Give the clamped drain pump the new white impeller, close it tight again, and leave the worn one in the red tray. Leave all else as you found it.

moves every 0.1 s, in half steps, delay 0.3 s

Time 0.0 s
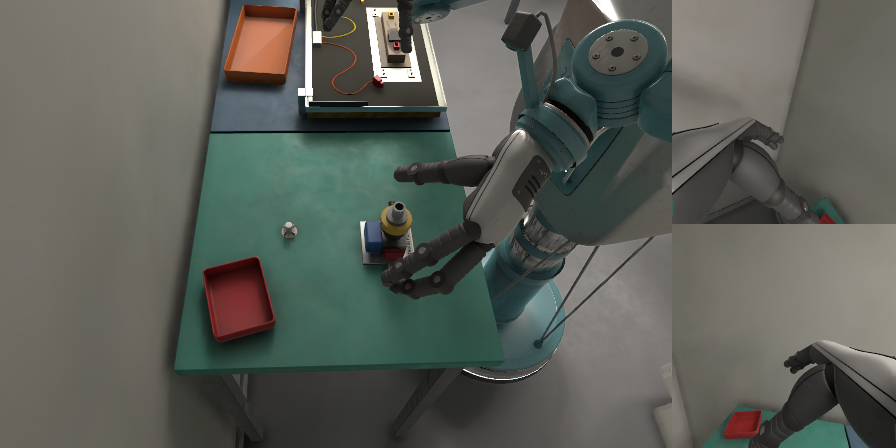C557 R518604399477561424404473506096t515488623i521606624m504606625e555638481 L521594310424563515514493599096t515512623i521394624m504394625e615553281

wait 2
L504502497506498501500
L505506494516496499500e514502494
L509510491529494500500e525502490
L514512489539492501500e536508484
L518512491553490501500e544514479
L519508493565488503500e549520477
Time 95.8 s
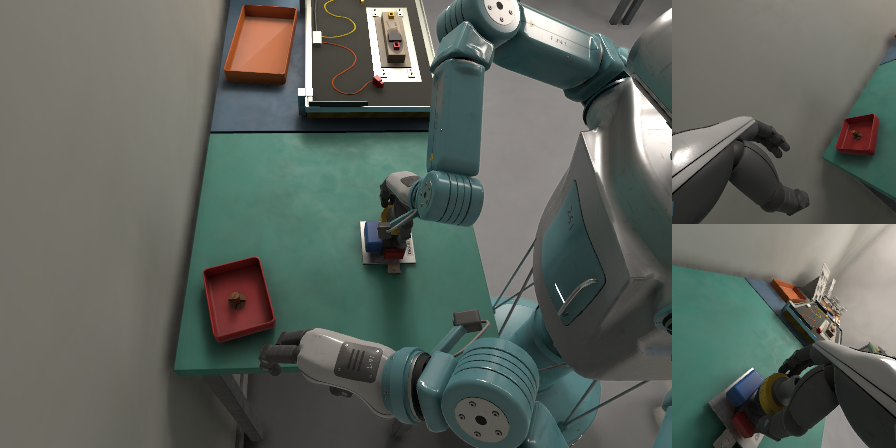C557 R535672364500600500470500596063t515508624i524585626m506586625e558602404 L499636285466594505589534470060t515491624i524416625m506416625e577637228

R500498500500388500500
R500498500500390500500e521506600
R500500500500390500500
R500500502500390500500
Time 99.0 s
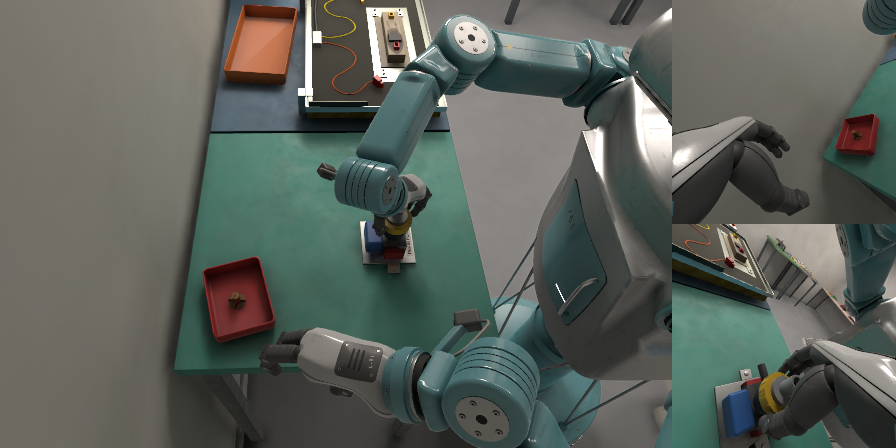C557 R535672364500600500577500563058t515510624i524583626m506583625e554616403 L499636286466594505589534470060t515491624i524416625m506416625e577637228

Rt500499500i500495500m501498500
Rt500507499m500496499
Rt502525496i499489498m499489497
R498500500t503539489i498482496m499482494
Rt504542487i498479495m499480493
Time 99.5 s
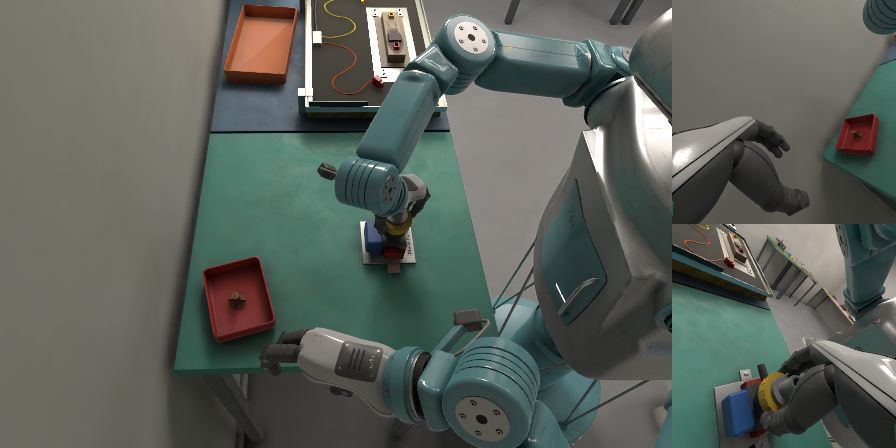C557 R535672364500600500578500563049t515514624i524578626m506578625e554616403 L499636286466594505589534470060t515491624i524416625m506416625e577637228

R500500500500512500500t504543486i498477495m500478493
R500500500500536500500e500496508
R500500500500552500500
R500500500500558500500
R500500500500560500500
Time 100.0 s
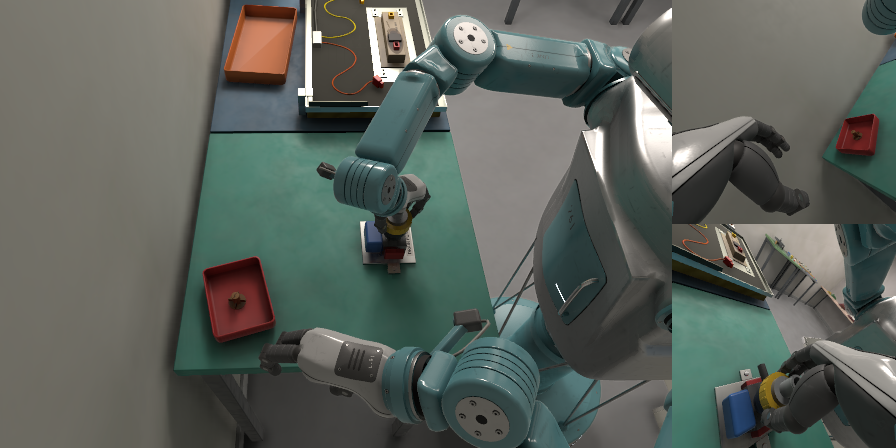C557 R535672364500600500582500558046t515516624i525577626m506577625e554616404 L499636286466594505589534470060t515491624i524416625m506416625e577637228

R500500500500560500500
R500500500500558500500e501496537
R500500500500558500500
R498500500500558500500
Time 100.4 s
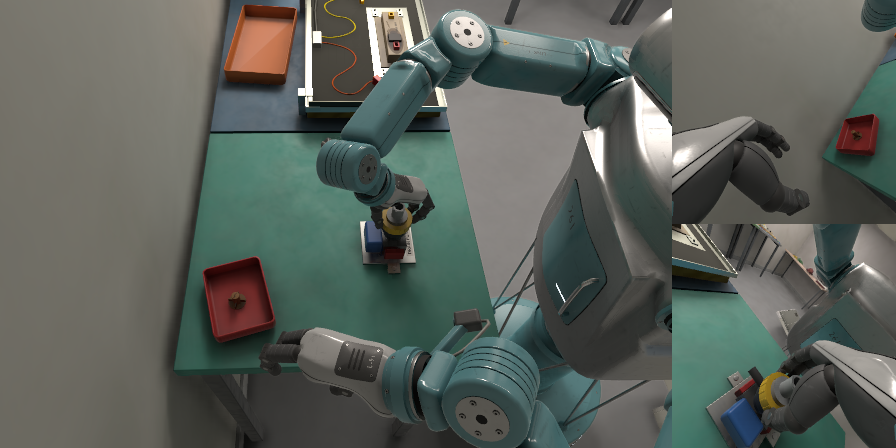C557 R535672364500600500597500524046t515516624i525576626m507577625e553617409 L499636286466594505589534470060t515491624i524416625m506416625e577637228

R498500500498558500500e505510555
R498500500498560500500
R500500500500560500500
R498500500500558500500
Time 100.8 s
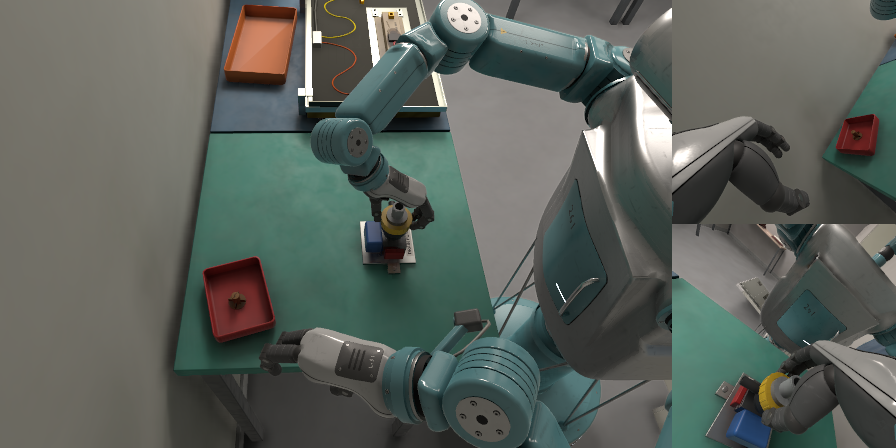C557 R535672364500600501598500481046t515516624i525576626m507577625e554617418 L499636286466594505589534470060t515491624i524416625m506416625e577637228

R498500500500558500500t506543485i496478494
R498500500500558500500e522484553
R498500500500558500500
R500500500500558500500
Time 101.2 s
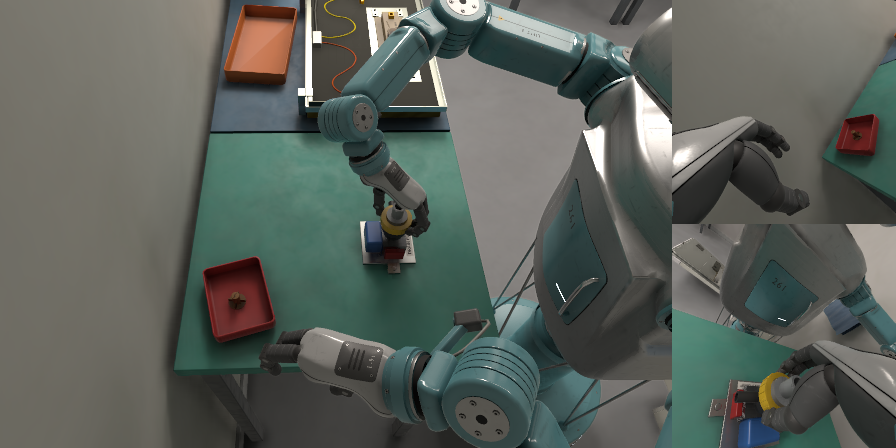C557 R535672364500600500581500441046t515516624i525576626m507577625e556618430 L499636286466594505589534470060t515491624i524416625m506416625e577637228

R500500500500560502500e527476543
R500500500500560500500
R500500500500558500500e527464531
R498500501498558500500
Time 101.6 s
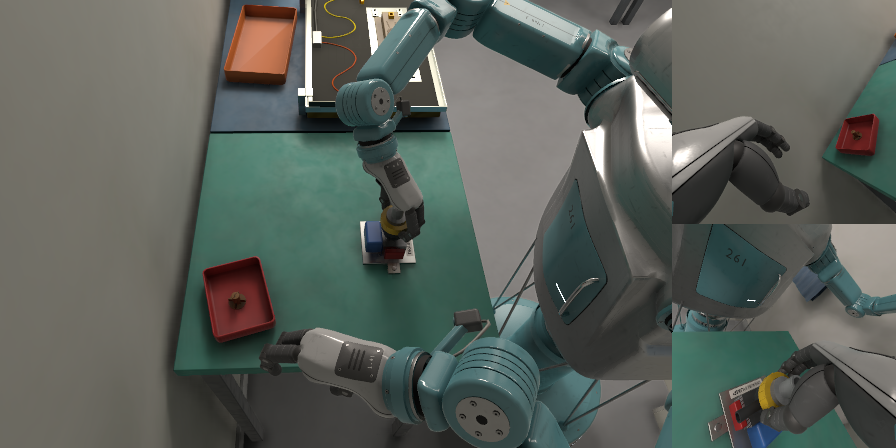C557 R535672364500600500549500413046t516516624i524577625m507577625e561615440 L499636286466594505589534470060t515491624i524416625m506416625e577637228

R498500501500558500500
R500500500500560500500e530434495
R500502500500560500500
R498502500500558500500e529426472
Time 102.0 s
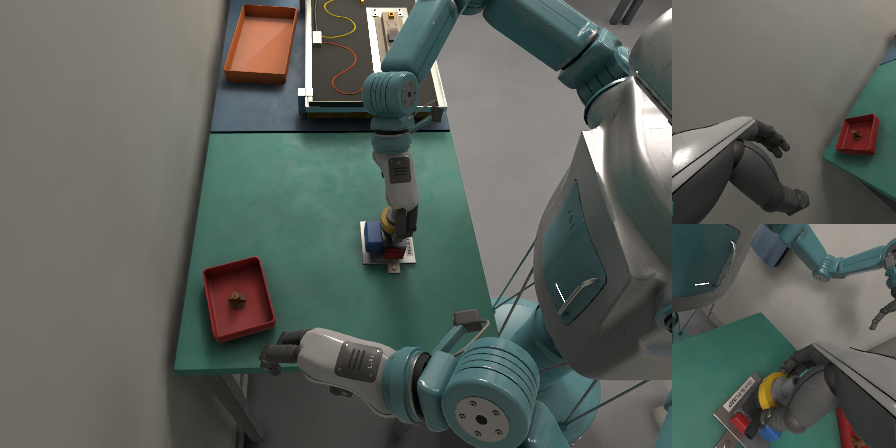C557 R535672364500600500502500400046t517516624i524577625m506577625e568605447 L499636285466594505589534470060t515491624i524416625m506416625e577637228

R498500500500556500500e526430459
R498500500500552500500e529426441
R500502500500540500500
R500500500500530500500
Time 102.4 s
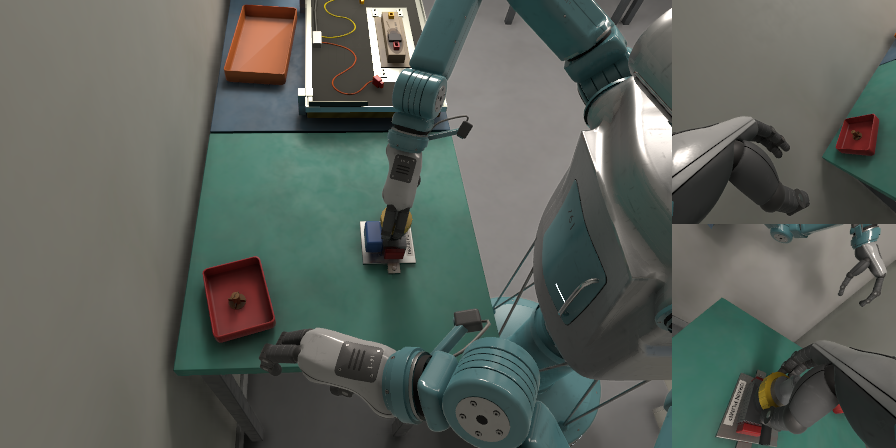C557 R535673364500600500464500407046t517516624i524577625m506577625e573593443 L499636285466594505589534470060t515491624i524416625m506416625e577637228

R500500502500526498500e523456438
R500502500500528498500e505490487
R500502500500538500500t502543485e484526533
R500502500500550500500e469546550
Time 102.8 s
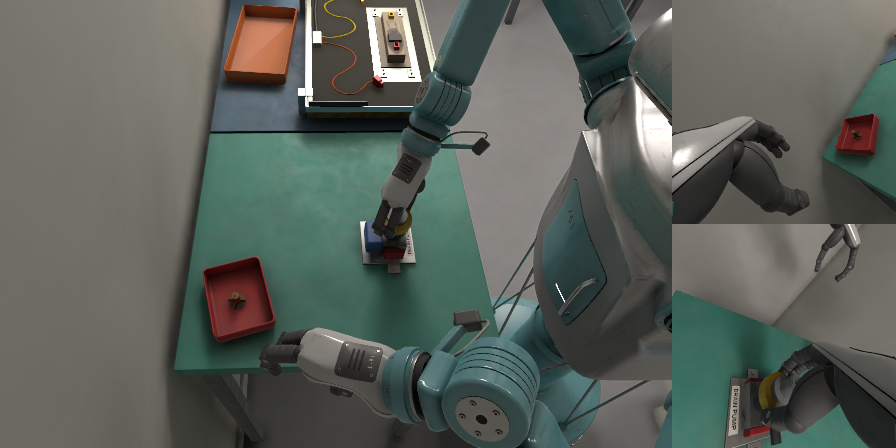C557 R535673364500600500438500421046t517516624i524577625m506577625e580577428 L499637286466594505589534470060t515491624i524416625m506416625e577637228

R498500501500558500500e463552541
R498500501500562500500e462548520
R500500502500562500500e468536496
R500502502500560500500
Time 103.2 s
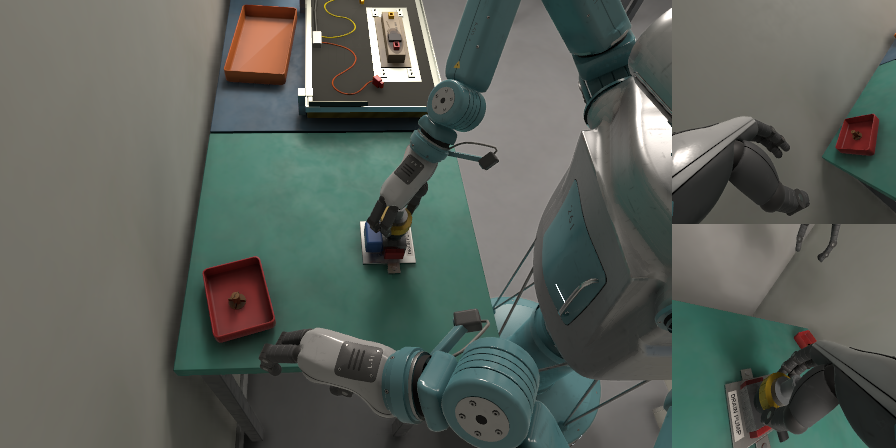C557 R535673364500600500417500445046t515516624i524576625m506577625e576583433 L499636286466594505589534470060t515491624i524416625m506416625e577637228

R500502502500558500500
R500500502500558500500
R500500502500560500500e480508454
R500502500500560500500e469530466
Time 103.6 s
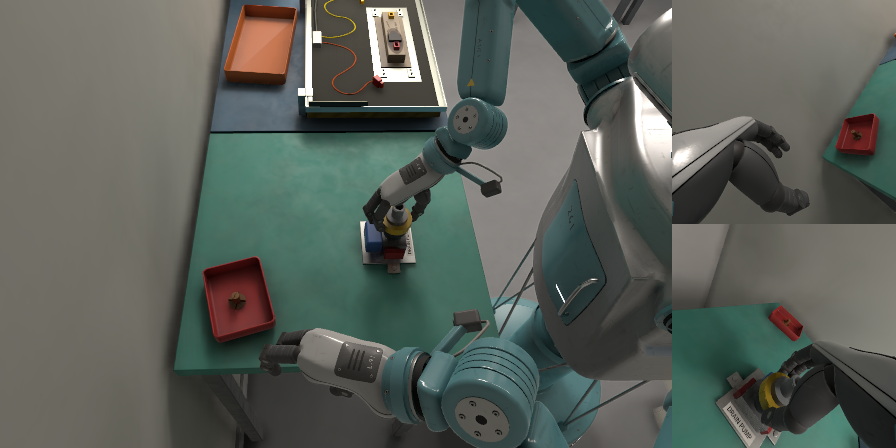C557 R535673364500600500402500481046t515516624i524576625m506577625e571587431 L499637285466594504589534470060t515491624i524416625m506416625e577637228

R500502502500558500500e471532468
R500500502500556500500
R500500500502540500500
hold
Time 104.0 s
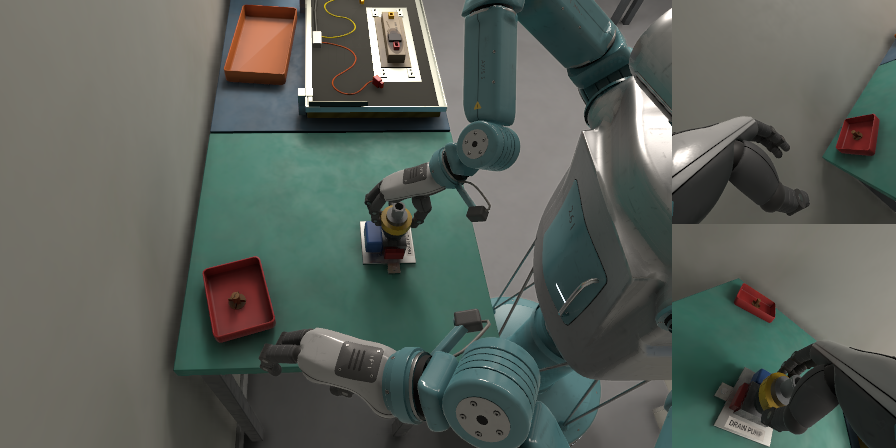C557 R535673364500600500403500524046t515516624i524576625m506577625e567589422 L499636285466594505589534470060t515491624i524416625m506416625e577637228

hold
R500500502500524500500
R500502502500548500500
R500502502500558500500
